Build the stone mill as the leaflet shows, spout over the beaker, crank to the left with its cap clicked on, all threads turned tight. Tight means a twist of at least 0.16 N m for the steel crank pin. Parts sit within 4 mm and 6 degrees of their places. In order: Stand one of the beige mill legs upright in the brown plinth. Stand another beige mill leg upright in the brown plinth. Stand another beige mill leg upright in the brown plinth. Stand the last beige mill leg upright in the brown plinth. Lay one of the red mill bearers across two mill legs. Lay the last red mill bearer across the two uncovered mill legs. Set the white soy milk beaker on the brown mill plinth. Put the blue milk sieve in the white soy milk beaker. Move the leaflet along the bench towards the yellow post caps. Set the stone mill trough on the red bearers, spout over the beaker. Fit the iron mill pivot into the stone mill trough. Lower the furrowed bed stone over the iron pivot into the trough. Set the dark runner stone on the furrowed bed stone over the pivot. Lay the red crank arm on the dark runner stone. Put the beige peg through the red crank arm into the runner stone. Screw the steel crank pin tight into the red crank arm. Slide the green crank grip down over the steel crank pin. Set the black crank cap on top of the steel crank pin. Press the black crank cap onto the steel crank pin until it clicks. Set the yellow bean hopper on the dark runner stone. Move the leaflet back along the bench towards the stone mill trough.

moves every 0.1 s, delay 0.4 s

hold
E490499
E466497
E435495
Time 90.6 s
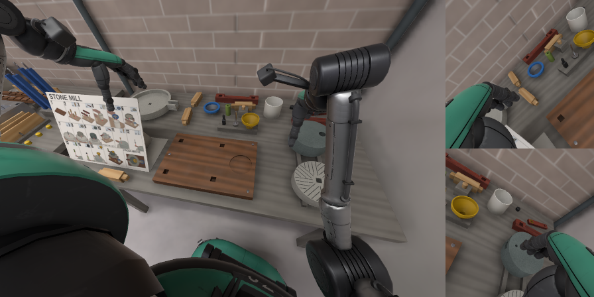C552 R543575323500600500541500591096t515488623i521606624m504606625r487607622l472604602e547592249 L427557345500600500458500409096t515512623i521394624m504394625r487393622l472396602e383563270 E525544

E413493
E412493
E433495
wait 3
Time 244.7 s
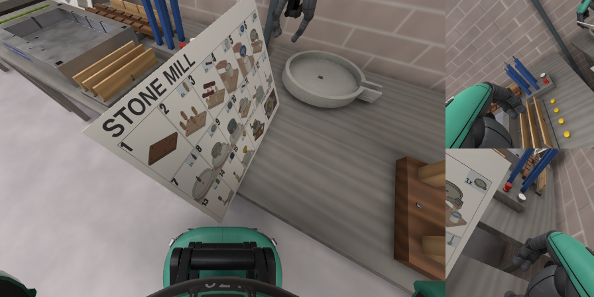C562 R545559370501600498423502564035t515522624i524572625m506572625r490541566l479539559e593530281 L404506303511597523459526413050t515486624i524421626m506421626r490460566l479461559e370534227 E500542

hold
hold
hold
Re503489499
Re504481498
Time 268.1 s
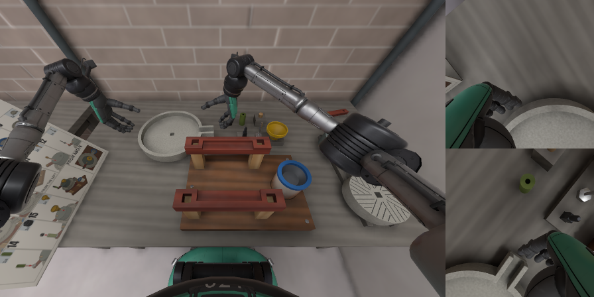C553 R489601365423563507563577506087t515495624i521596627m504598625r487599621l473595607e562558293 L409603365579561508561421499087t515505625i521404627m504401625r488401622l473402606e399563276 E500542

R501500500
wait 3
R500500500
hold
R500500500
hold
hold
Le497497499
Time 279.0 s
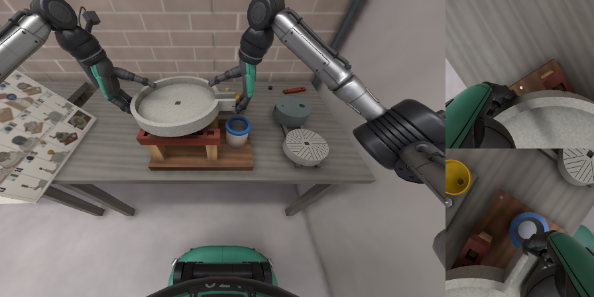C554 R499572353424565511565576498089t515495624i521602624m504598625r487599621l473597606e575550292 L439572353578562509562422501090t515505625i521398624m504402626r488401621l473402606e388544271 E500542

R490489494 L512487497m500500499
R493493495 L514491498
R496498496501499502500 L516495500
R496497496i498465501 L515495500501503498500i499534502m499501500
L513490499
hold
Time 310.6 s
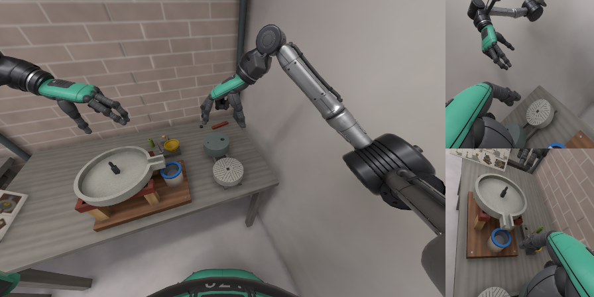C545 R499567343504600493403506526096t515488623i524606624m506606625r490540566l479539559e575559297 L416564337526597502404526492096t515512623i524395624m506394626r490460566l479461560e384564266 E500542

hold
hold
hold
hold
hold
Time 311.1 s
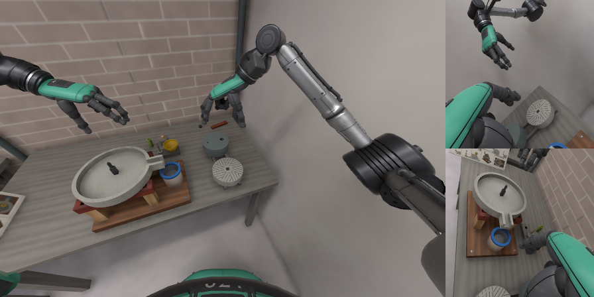C545 R499567343504600492403506525096t515488623i524606624m506606625r490540566l479539559e577559296 L416564337526596502404526492096t515512623i524395624m506394626r490460566l479461560e385564266 E500542

hold
hold
hold
hold
hold
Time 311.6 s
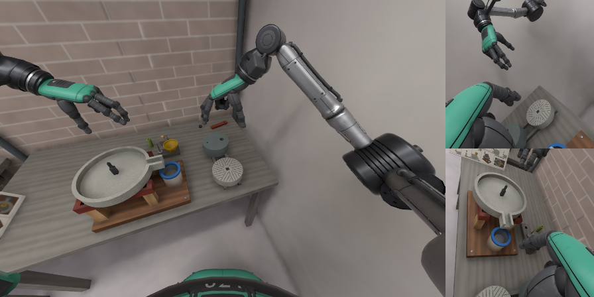C545 R499567343504600492403506525096t515488623i524606624m506606625r490540566l479539559e576559296 L416564337526596502404526492096t515512623i524395624m506394626r490460566l479461560e385564266 E500542

hold
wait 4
R499503504498506501500t500510501i500492501m500494500 L508506507496495499500t500490502i500505501m500505500e498497498
R498506509496512503500 L516513514492489498500e499499499
R498509512494516504500t500508501i500493500m500494500 L520518516489485497500t500492501i500505501e501504499
R497509511493517505500i500499500m500499500 L520519514489483496500i500500499m500504500
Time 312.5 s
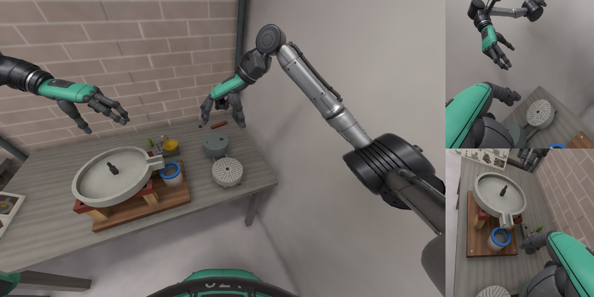C545 R499567343504600492403506525096t515488623i524606624m506606625r490540566l479539559e576559296 L416564337526596502404526492096t515512623i524395624m506394626r490460566l479461560e385564266 E500542

R496510509493516505500i500499500m500496500 L519519511489483496500m500505500
R495509507494516505500 L517519509489483496500i500496498
R495510507494516504500 L517519507489483497500
R496510507493516505500 L517519507489483497500e505513494
R497511508493515505500 L517519507489483496500t500497501i501492498m500501500
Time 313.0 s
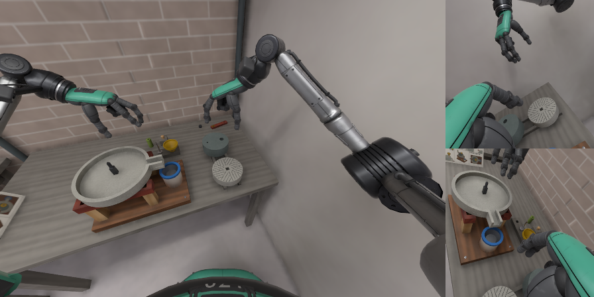C545 R497571347496599484411504546087t515497624i524598625m506600625r490540566l479539559e576560295 L424571342531595493409527468085t515503624i523405627m506400625r490460566l479461560e385565265 E500542

R498511508493515505500 L517520507489483496500t500490501i500496499m500504500r500500498l500500498
R498511508493516505500 L517520507488483497500t500501500i501497498m501500500r499500500l501500500
R498510508493516505500 L517520507488484497500t500503499
R499511508493516505500 L516519507489483496500i500501499m500498500r500500501l500500501
R500512508492516505500 L517520507489483496500i500502500
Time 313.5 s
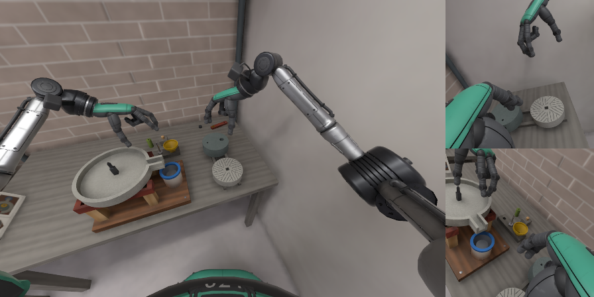C545 R495576351482595475427504568084t515497624i524597625m506597625r490540566l479539559e576565294 L433581346540590484425523438084t515502625i523402627m506404625r490460566l479461560e387571263 E500542

R501512508492516505500 L517520506489483497500i500502500
R501512508492515505500 L517519506489483497500
R502513508492515505500 L517519506489483497500
R503514507492516505500 L517520507489483496500
R504514507492516505500 L517520507489483496500
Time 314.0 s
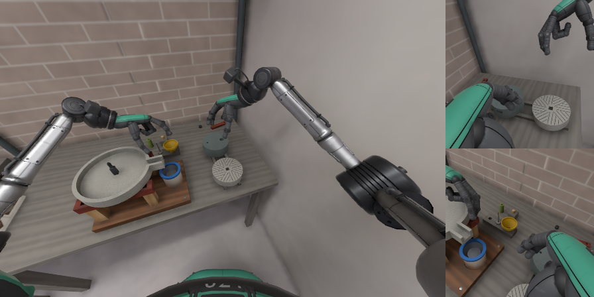C545 R494581354468590470446508584084t515497624i524597625m506597625r490540566l479539559e576569291 L441590349550584480445512417085t515503624i524402625m506404625r490460566l479461560e389576260 E500542

R504514507492516505500 L517520506488483497500
R505515508492515504500 L517519506488483497500
R505515507493515504500 L517519506489483497500
R506516507492515505500 L517520506489483497500
R507516506492516505500 L517519506489484496500
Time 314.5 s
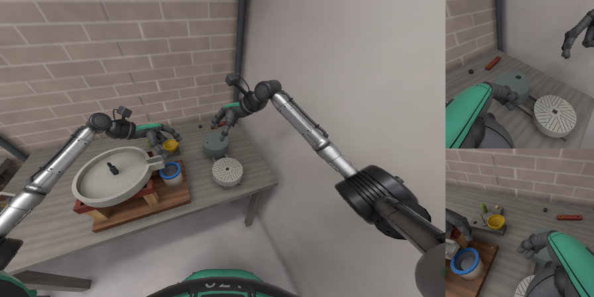C545 R494588358452582469469517594084t515497624i524597625m506597625r490540566l479539559e576574289 L450600352560577480472497404084t515503624i524404625m506404625r490460566l478461560e391580259 E500542

R508517506492516504500 L517519506488483496500
R508517505492516504500 L517519506488483497500
R509519505492516504500 L517520506489483497500
R510520505492516504500 L517520506489483497500
R510520504492516504500 L517520505488483497500
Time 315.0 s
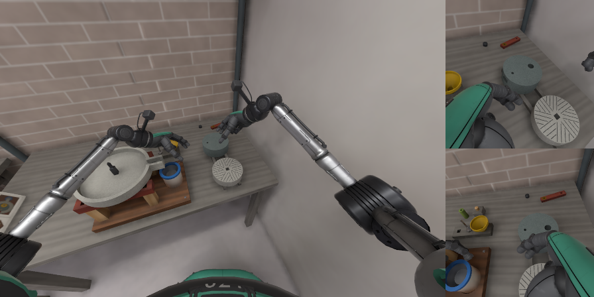C545 R496596362436573474496530595084t515497624i524597625m506597625r490540566l479539559e577578285 L460611356571568484502475403084t515503624i524404625m506404625r490460566l478461560e396584260 E500542

R511520503492515504500 L517519505488483497500
R512521503492516504500e504507492 L518519506489483497500
R513522503491516504500 L518519506489483497500
R513523501491516504500 L518519506489483497500
R513522500492516503500 L517519505488483496500
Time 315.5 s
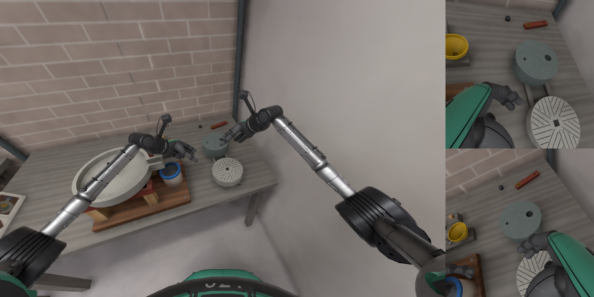C545 R501605365426565484519544588084t515497624i524597625m506597625r490540566l479539559e577583281 L469621359578562492527455415084t515503624i524404625m506404625r490460566l478461560e403589263 E500542

R513523499492516503500 L517519505488483496500
R514524499492516503500 L518519505489483497500
R515525498492516503500 L518519505489484497500
R516525497492516502500 L517517505489485497500
R516526495492516502500 L514514505491487498500
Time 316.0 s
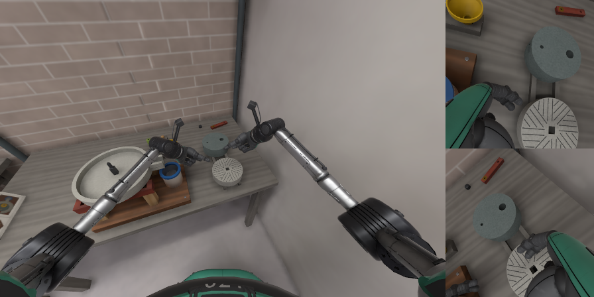C545 R507616366419558497539557572084t515497624i524597625m506597625r490540566l479539559e579587277 L478630362582556504546437437084t515503624i524404625m506404625r490460566l478461560e413593266 E500542

R517527494492517502500 L510511503493490499500
R517526493492516502500 L506507501496494499500
R516524493492515502500
R514522493493513501500
R511518494495511501500 L499499500
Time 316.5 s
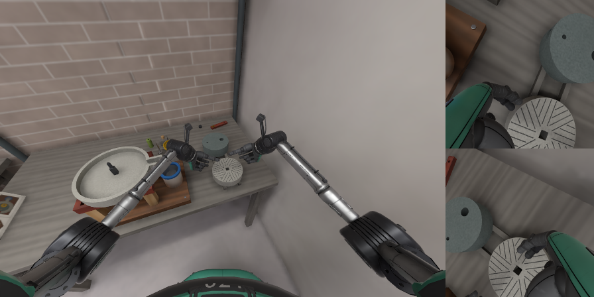C545 R514628366417555511552567553084t515497624i524597625m506597625r490540566l479539559e579592271 L486638365583554514555426461084t515503624i524404625m506404625r490460566l478461560e425596270 E500542

R506510497
R502503499499502500500
hold
hold
hold
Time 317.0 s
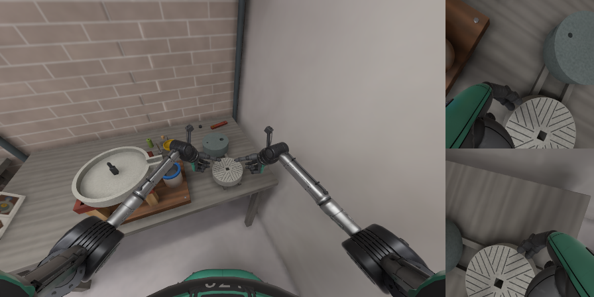C545 R522640363420555525560574529084t515497624i524597625m506597625r490540566l479539559e579595265 L487640366582554517557425467084t515503624i524404625m506404625r490460566l478461560e427596270 E500542

R500500504500495500500 L501500497500496500500
R501500507500491500500 L502500493500491500500e497505492
R501499509500489500500 L503500490500489500500
R501499508500489500500 L502500491500489500500
R501498508500490500500 L503499492500490500500
R501499506500492500500 L502499494500492500500
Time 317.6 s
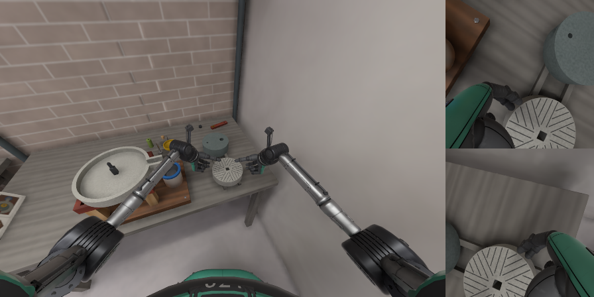C545 R522640363420555525561574528084t515497624i524597625m506597625r490540566l479539559e579595266 L487640366582554517557425467084t515503624i524404625m506404625r490460566l478461560e427596270 E500542

R501499503500495500500 L501500496500495500500
Re503496503 L500500499
hold
hold
hold
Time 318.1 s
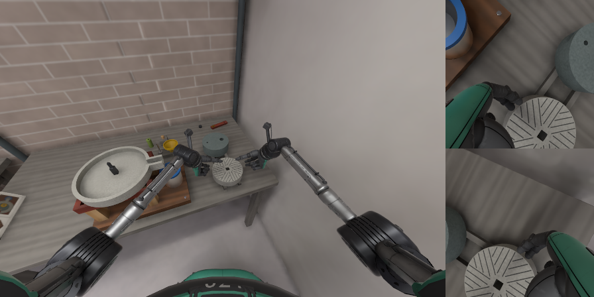C545 R522640366417555510554575539084t515497624i524597625m506597625r490540566l479539559e578592272 L488640362578554532562425478084t515503624i524404625m506404625r490460566l478461560e427599265 E500542

hold
hold
L500500500
hold
R500500500
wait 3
R499508500 L501508500
R498517500 L502517500
R496522499 L504522500
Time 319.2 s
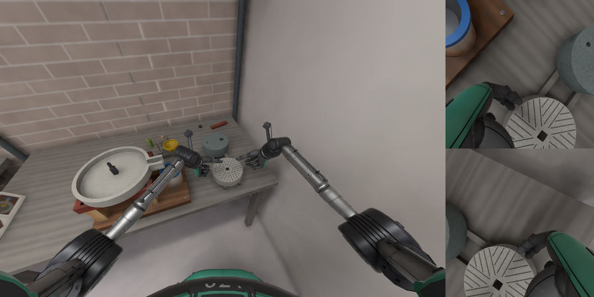C545 R522640367417555507553575540084t515497624i524597625m506597625r490540566l479539559e578591272 L488640362577554534562425479084t515503624i524404625m506404625r490460566l478461560e427599265 E500542

R496521499 L504521500
R495518499 L505518500
R496514499 L504514500
R498507499 L503507500
hold
hold
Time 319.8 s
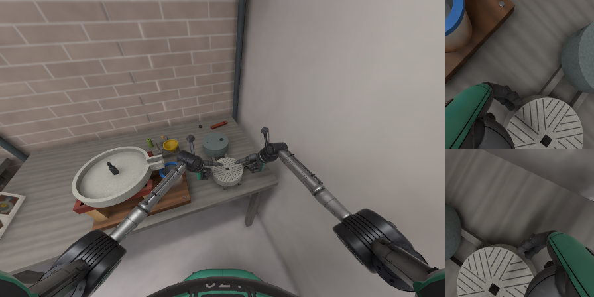C545 R521646367417555507553575540084t515497624i524597625m506597625r490540566l479539559e576592272 L489646362577554534562425479084t515503624i524404625m506404625r490460566l478461560e430600264 E500542

hold
R495500499 L505500501
R490500499 L510500502
R487500498 L513499502e504497507
R484500497 L516499503e503496509
R481501497i500497501m501495502 L519500504i500504501m501505501e504496510
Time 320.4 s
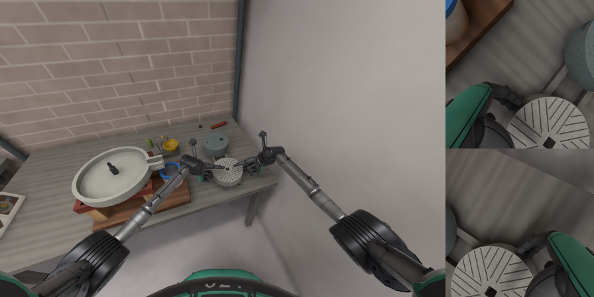C545 R520651367417555507553575540084t515497624i524597625m506597625r490540566l479539559e574593272 L491651362577554534562425479084t515503624i524404625m506404625r490460566l478461560e431600264 E500542

R479502497i500494501m501492502 L521501504i500506501m501507501e507496508
R480503498i499491502m500489503 L520501504i500509502m501511502e507497506
Ri499488503m500486503 Li500512503m501513503
Ri499486503m500483503 Li499515503m501517503
Ri499484503m500481503 Li499516503m501518503
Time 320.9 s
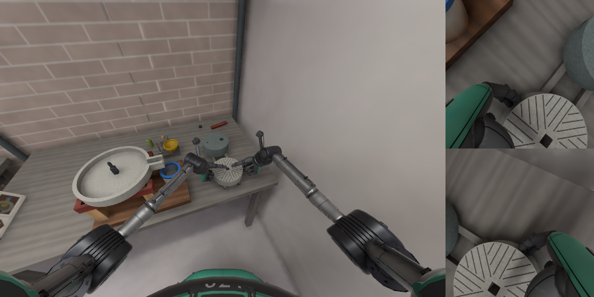C545 R518651367418557509555573540090t515497624i524602624m506603623r490540566l479539559e573593273 L493651363575557535565426481090t515503624i524398624m506397624r490460566l478461560e432599268 E500542

Ri499483503m500479503 Li499518503m501520503
Ri499482503m500478502 Li499518503m501521503
Ri499481503m500477502 Li499519504m501522503
R482501497i499481503m500476502 L518499503i499519503m501523502
R482498497i499480503m500475502 L518496503i499520503m501523502
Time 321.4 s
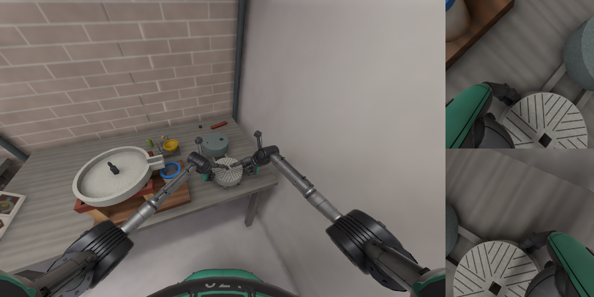C545 R517651367420560510558571540092t515498624i524604624m506606624r490540566l479539559e573593273 L494651363572559536568428482092t515503624i524396623m506395623r490460566l478461560e433598269 E500542

R482496498i499480503m500474501 L519494503m501524501
R482493498i498479502m500472500 L519491503i499521502m501525501
R482491497i498478502m500471500 L519489502m501526501
R481488497i499477502m500470499 L518487502i499522502m501528500
R481486497i499476502m500469499 L518485501i499523503m501529500
R481485497i499475502m501468498 L518483501i499525502m501531499
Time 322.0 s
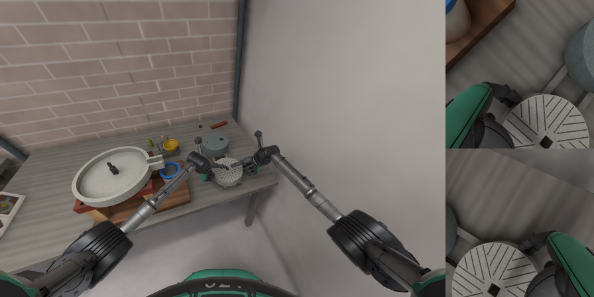C545 R518651366421560510559571539090t515497624i524601624m506603625r490540566l479539559e573593272 L493651363572560535568429483089t515503624i524400625m506398625r490460566l478461560e432598268 E500542

R481486496m500467498 L519483500i499526502m501532498
R480486497i500475502m501466497 L519483501m501533498
R480488497i500474502m501465497 L519484501i498527502m501533497
R480490497 Li498527502m500534497
Ri499474501m500465496 Li498528501m500535496
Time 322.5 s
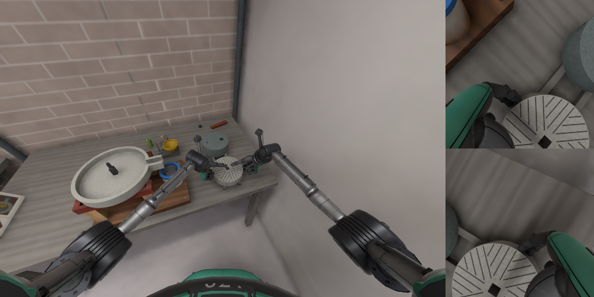C545 R518649365420560509558572538089t515497624i523600625m506603625r490540566l479539559e574593271 L493649362573559535567428483090t515503624i524399625m506397625r490460566l478461560e432598268 E500542

Ri499475501 Li498528501m500535496
Rm500466495 Li498528501
hold
R478492496501497507500 L521488500i498527501
R476484495501500507500i499476501m500467495 L518480502503508493500i498528501m500534496
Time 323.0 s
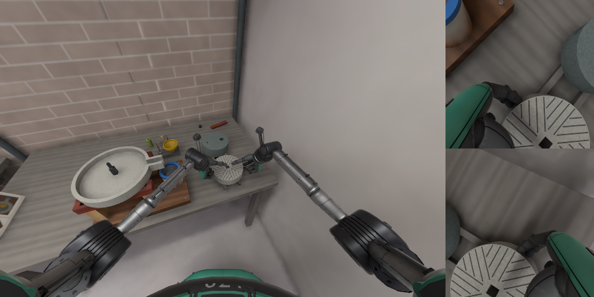C545 R518647365421560510559572538086t515497624i524597625m506600625r490540566l479539559e574593271 L493647362572560535567428483088t515503624i524401625m506399625r490460566l478461560e431598268 E500542

R473474494500504507500 L515470504502512494500
R470461493500508508500 L510457507501515494500m501534495
R468452493500509508500 L509448506501516494500
R466445494501505508500e496497507 L508442504502513494500e490486515
R466442497501500508500 L509441500502509494500e491487513
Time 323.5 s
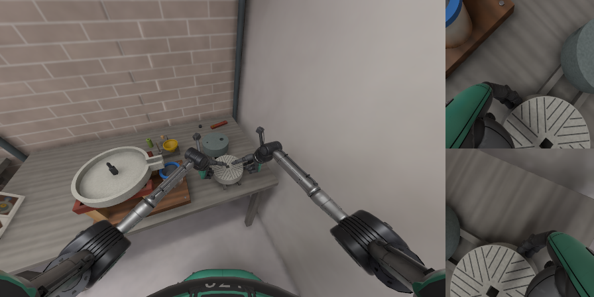C545 R518646365421560510559571537085t515497624i524596625m506599625r490540566l479539559e575593271 L493647362572560535567428483087t515503624i524402625m506400625r490460566l478461560e431598268 E500542

R467441498i499478501 L509441499i498526500
R467441499 L510442498502504493500
R467441498502494507500 L509442497m500531496
R467441498m500468496 L509442497i498525500
R467442498502494508500 L509443497502504493500
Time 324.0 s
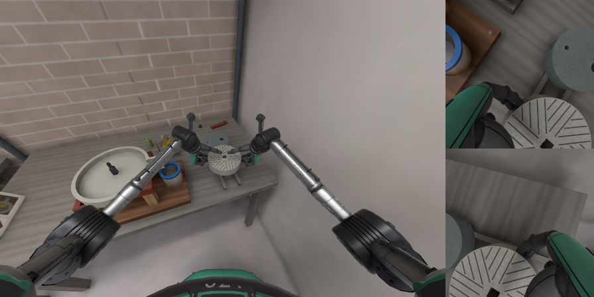C545 R514628364423560523564572526084t515497624i524595626m507598625r490540566l479539559e576592272 L487628365576561521565429474084t515503624i524405626m507403625r490460566l478461560e424591275 E500542

R468446497 L510447497m500530497
R469453497i499478500m499468496 L511454496502504493500e501488511
R471461496502494507500 L513463496i499524500e501490509
R475474496 L516476496
hold
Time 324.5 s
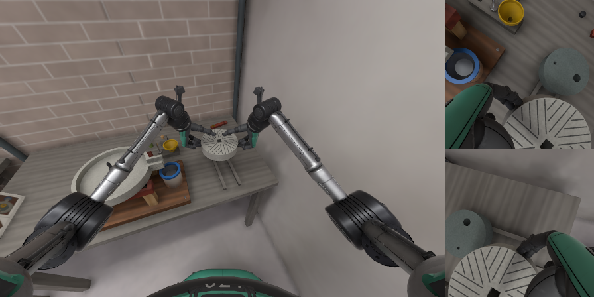C545 R508601365423560522564572526085t515497624i524596626m507598625r490540566l479539559e572585281 L481600366576562522565429475084t515503624i523405626m507403624r490460566l478461560e421585280 E500542

hold
R480492496i500478501 Lm500530497
Lm499530498
hold
Li498524501 B500502500
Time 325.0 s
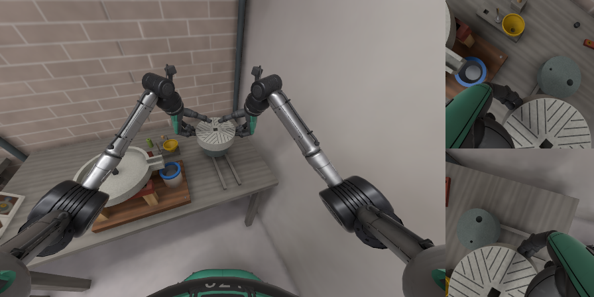C545 R505588365423560521564572527085t515497624i523596625m507599625r490540566l479539559e569580286 L478588366575562523566429475084t515503624i524405625m507403624r490460566l478461560e420580284 E500542

B498507502
Li499524501 B496514504
Ri500478502m499467497 B494522507
L516493495m501532497 B492530509
Rm499467497 B490537511
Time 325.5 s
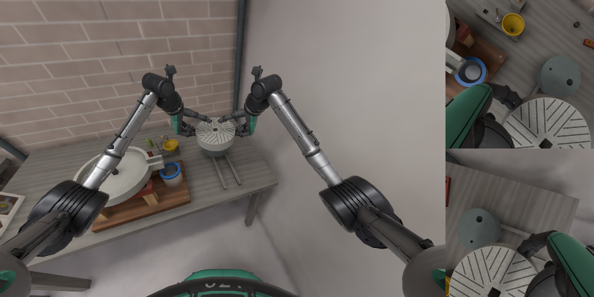C545 R505588366423560521564572527085t515497624i523596625m507599625r490540566l479539559e569580286 L478588366576562523566429475085t515503624i523404625m506402625r490460566l478461560e419580284 E500542

Li499526501 B489542513
Ri500475501m499466496 B488547514
Li499526500 B486551515
Lm500532496 B485554516
Ri500475501 Lm500533496 B485555517
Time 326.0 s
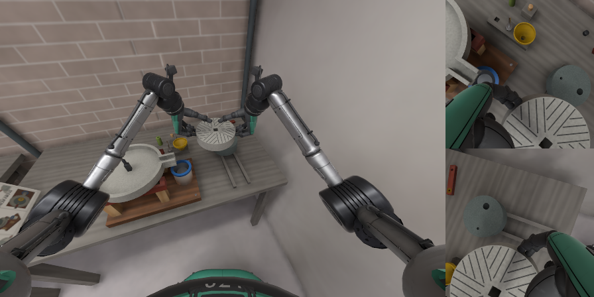C545 R505588365423560521564572527087t515497624i524598625m507600625r490540566l479539559e568580286 L478588366576562522566429475086t515503624i523403625m506401625r490460566l478461560e419580283 E500542

Ri500474501m499465495 B485556517
B485555517
B485554516
B486551515
B487547514
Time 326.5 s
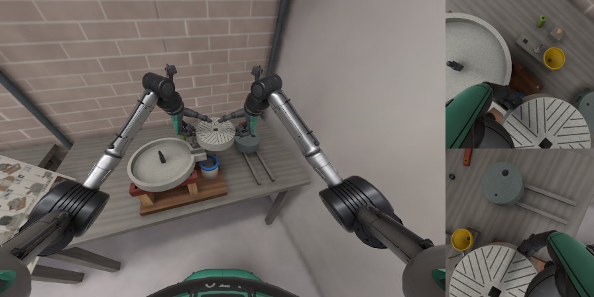C545 R505588366423560521564572527087t515497624i524598625m507600625r490540566l479539559e569580286 L478588366576562523566429475085t515503624i524404625m506401625r490460566l478461560e419580284 E500542

Ri500474500 B489541513
B490536511
Ri500474500 B492529509
B494522507
Li499525501 B497514504
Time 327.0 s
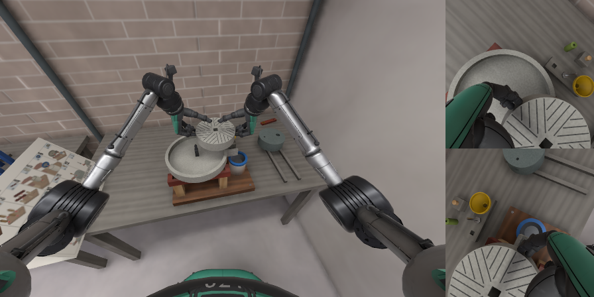C545 R505588366423560521564572527086t515497624i524597625m507600625r490540566l479539559e567580286 L478588366576561523565429475085t515503624i524404625m506402625r490460566l478461560e417580283 E500542

B498507502
Lm500533496
Ri499475501 Li499526501
Rm499467496
hold
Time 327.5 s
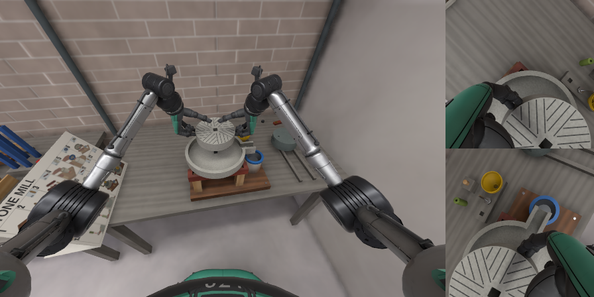C545 R505588366423560521564572527085t515497624i524596625m507599624r490540566l479539559e570580286 L478587366576561523565429475085t515503624i524404625m506402625r490460566l478461560e420580284 E500542

hold
Lm500533495
Ri500474501
hold
hold
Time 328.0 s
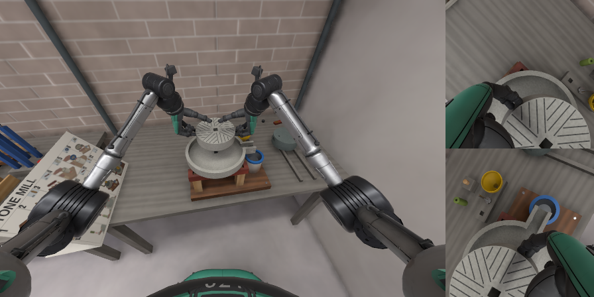C545 R505588366423560521564572527085t515497624i523596625m506599624r490540566l479539559e569580286 L478588366575562523566429475085t515503624i524404625m506402625r490460566l478461560e419580284 E500542

hold
hold
R479493495500496506500 L518496496500505492500i498526500
R480494495499497505500 L517497496499505491500
R480497495499497505500i500474501 L515500497499505491500
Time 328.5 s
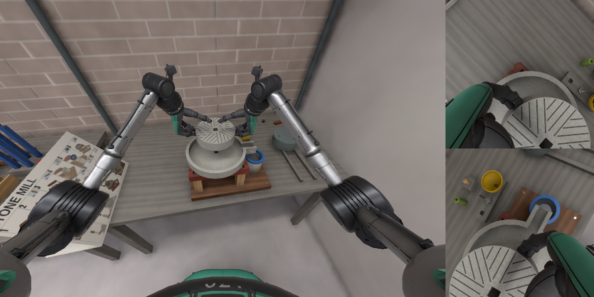C545 R505588366423560521564572527085t515497624i523597625m506599624r490540566l479539559e569580286 L478588366575562523566429475085t515503624i524404625m507402625r490460566l478461560e419580284 E500542

R481500495499497506500m499468496 L515502497500505491500m500532496
R482499495500496506500 L516500496500505492500i498524500m500531496
hold
Li498523501
Ri500476501m499469497 Lm500530497
